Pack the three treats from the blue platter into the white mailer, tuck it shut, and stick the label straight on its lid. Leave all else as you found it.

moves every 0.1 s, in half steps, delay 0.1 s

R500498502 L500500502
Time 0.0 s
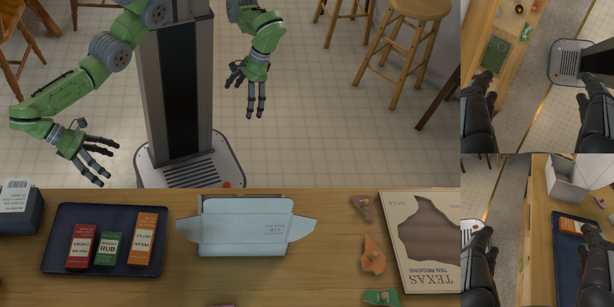C552 R419779461581556483501469405126t518426647i518574647m482574647r482426647e418734530 L517766515475595483457505590126t518574647i518426647m482426647r482574647e516738594

B500504496
B501514486
B503528473
B504541460
B505551451
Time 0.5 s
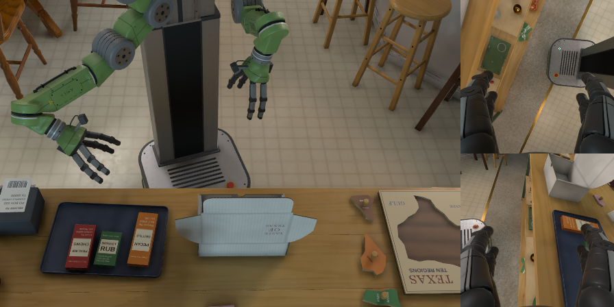C552 R419780465580556479496469405126t518426647i518574647m482574647r482426647e422734533 L519766515475596485462505592126t518574647i518426647m482426647r482574647e522738594

B506557444
B507560441
B507559442
B506554447
R497502497 B505545455
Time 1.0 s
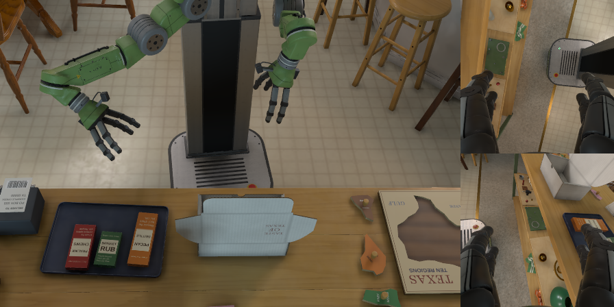C552 R429779484574556463477469408126t518426647i518574647m482574647r482426647e443734549 L537766512472595490482505598126t518574647i518426647m482426647r482574647e553738589

B504534466
B502521479
hold
hold
hold
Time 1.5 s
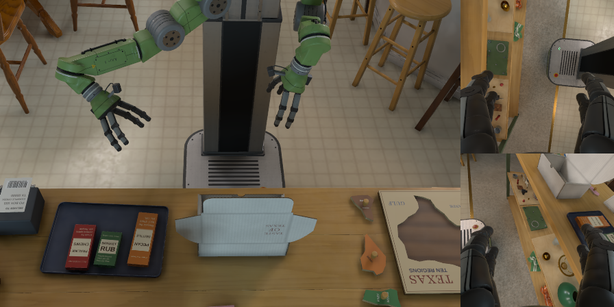C552 R433779490570556456469469410126t518426647i518574647m482574647r482426647e455734556 L544767509471595493490505599126t518574647i518426647m482426647r482574647e569738583

hold
R504498501
hold
hold
hold
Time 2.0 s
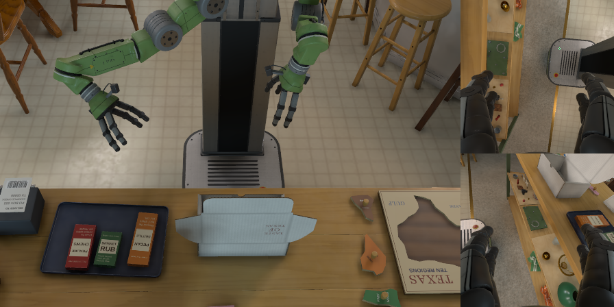C552 R433779490570556456469469410126t518426647i518574647m482574647r482426647e455734556 L543766509471595492490505599126t518574647i518426647m482426647r482574647e568738584

hold
hold
hold
Re500498500 Le499512494
R502498500t500502500i500498500m500498500r500502500 Lt500498500i500502500m500502500r500498500
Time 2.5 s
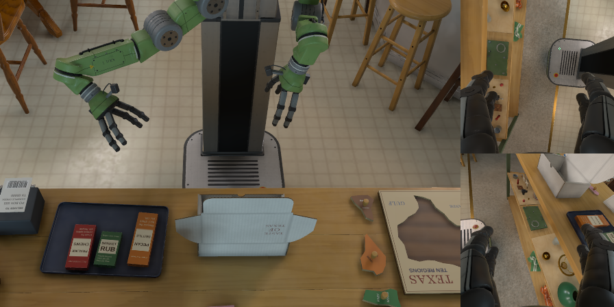C552 R432779490570556456469469410126t518426647i518574647m482574647r482426647e455734556 L542766509471596492490505599126t518574647i518426647m482426647r482574647e569738584

R500498492500504500500t500508500i500492500m500492500r500508500 L508500490499496502500t500492500i500508500m500508500r500492500
R498494482501510498500t500512500i500488500m500488500r500512500 L512500474497492505500t500488500i500512500m500512500r500488500
R495492464503518495500t500511500i500489500m500489500r500511500 L524500447494486508500t500489500i500511500m500511500r500489500
R495486446503526495500t500508499i500489499m500489499r500511499 L535502424493480512500t500492500i500511500m500511500r500489500
R494486433505530495500t500506500i500496500m500496500r500504500 L542502410491474514500t500494500i500511500m500511500r500489500
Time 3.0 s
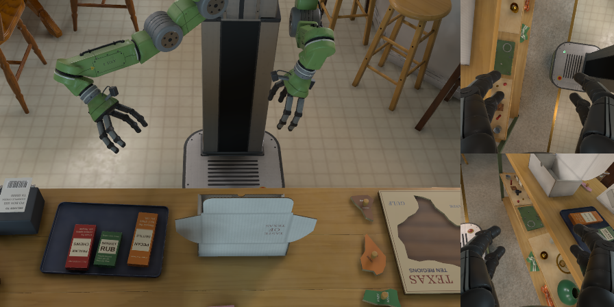C552 R432778485567555451460471413106t518439647i518561647m482561647r482439647e455735555 L546767501468594487482507598107t518561647i518439647m482439647r482561647e567741579

R493484430505534495500t500505500i500496500m500496500r500504500 L547502402489472513500t500495500i500511500m500511500r500489500
R502498501500500500500t500499501i500495501m500495501r500505501 L502500501500500500500t500495500i500511500m500511500r500489500
Rt500504501i500483500m500483500r500517500 Lt500493500i500511500m500511500r500489500
Rt500513501i500471498m500471498r500528498 Lt500492500i500511500m500511500r500489500
R499498504t500519500i500471497m500471497r500529497 Lt500491500i500512500m500512500r500488500
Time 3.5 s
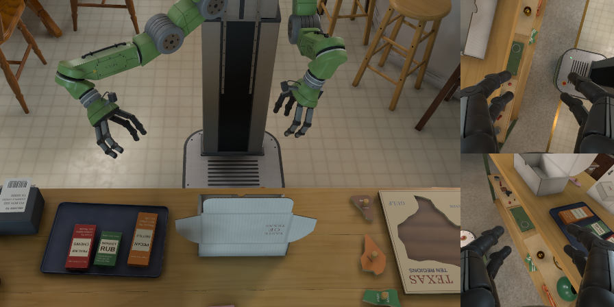C552 R431777479564555447453473416087t518444648i518547647m482547647r482453647e455736555 L549767494465592484475508597081t518552647i518455647m482455647r482545647e566742573

Rt500520498i500481498m500481498r500519498 Lt500491500i500512500m500512500r500488500
Rt500494499i500515501m500515501r500486501 Lt500491500i500512500m500512500r500488500
Rt500489499i500524501m500524501r500476501 Lt500492500i500511500m500511500r500489500
Rt500484500i500526501m500526501r500474501 Lt500490500i500505500m500505500r500495500
Lt500488500i500504500m500504500r500496500
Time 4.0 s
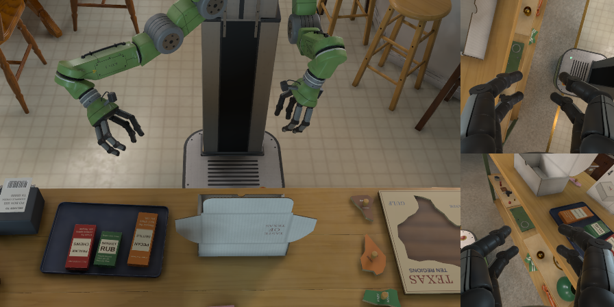C552 R431777479564555447453474416076t518452647i518544647m482544647r482456647e455736555 L549767493465592484475508597051t518538647i518471647m482471647r482528647e566742573

Lt500498499i500503499m500503499r500497499
Lt500492498i500515496m500515496r500485496
Lt500497500i500501500m500501500r500499500
R503498495 L501500494t500494500i500506499m500506499r500494499
R505496485500504500500 L500500484499498502500t500498501i500493502m500493502r500507502
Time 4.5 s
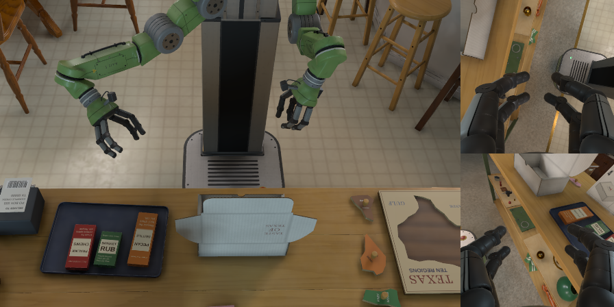C552 R431777479564555447453473416091t518446647i518553647m482553647r482447647e455736555 L549767494465592484475508597032t518528646i518480645m482480645r482520645e566742573

R506490466502508500500 L499498461499496502500
R510484440501512498500 L498500433497492503500
R511482419501514498500e498500490 L497500408497490505500e505514419
R513482410501518498500e492504475 L496500398495490505500e503510446
R516478406503518495500 L498498396493490506500
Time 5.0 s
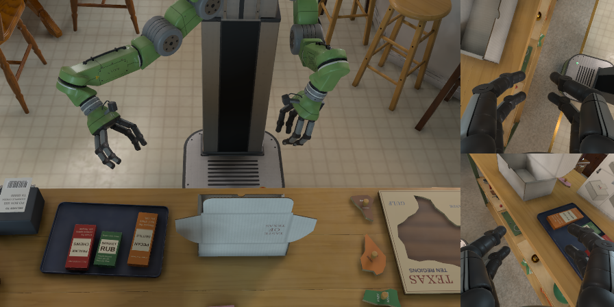C552 R433774464560555442445476420091t518446647i518553647m482553647r482446647e454737552 L548767477463591480470508595036t518526647i518474647m482474647r482526647e567744561

R516474404501520496500 L500496395493488506500
R516476404501520498500 L511494407494486508500
R514476406501520498500 L533490432492484508500
R516476412501522498500 L562486458490482509500
R516478422503524495500 L586482481488478511500
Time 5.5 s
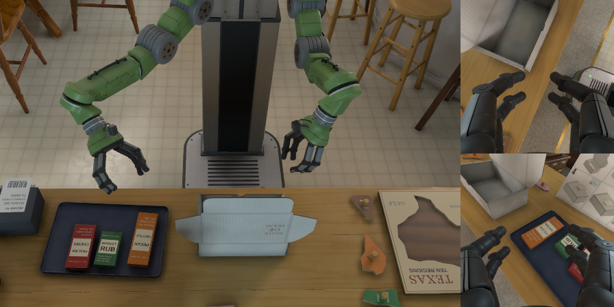C552 R437769441553555435433480428091t518446647i518554647m482553647r482446647e451736542 L551766455460588473460509591036t518526647i518474647m482474647r482526647e569741543

R518478438503526495500 L600480497489474513500
R518480455503530495500 L607480501489474513500
R517484469503532495500 L607480501491476513500
R516488480505534495500 L605482501491476513500
R517490486505536495500 L602480506491474513500
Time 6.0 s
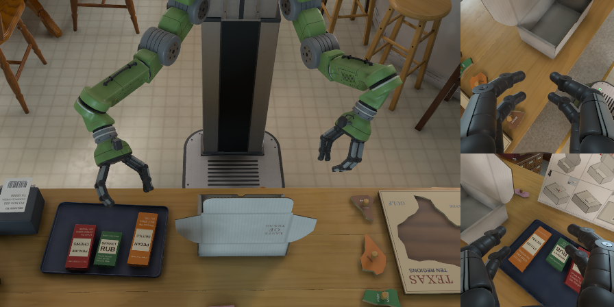C552 R441764424537556425416486448091t518446647i518554647m482554647r482446647e454735538 L579761452458579456438511578036t518526647i518474647m482474647r482526647e575741545

R516488488504536493500 L597478518491474513500
R516488488504536493500 L590474534489472513500
R516486488505536495500 L584470552487468515500
R516486488505536495500 L579466563488468517500
R516488488504534493500 L576466568488468517500
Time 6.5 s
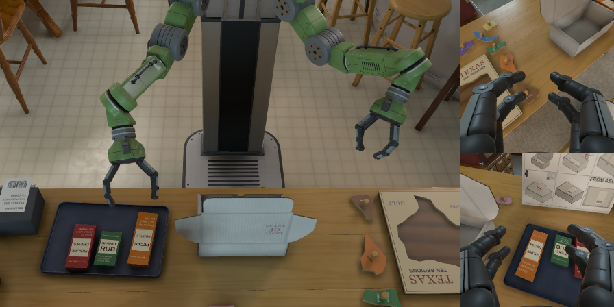C552 R444761420515558420403494478091t518446647i518554647m482554647r482446647e460735542 L604754459462568437419508558036t518526647i518474647m482474647r482526647e580741550

R516490488504532493500 L574468567489470515500
R515490486505532495500 L571470565489470515500
R514490488505528495500 L561474555491474513500
R509490494503520497500 L542482539494482510500
R504496499501512498500 L524488521497490505500
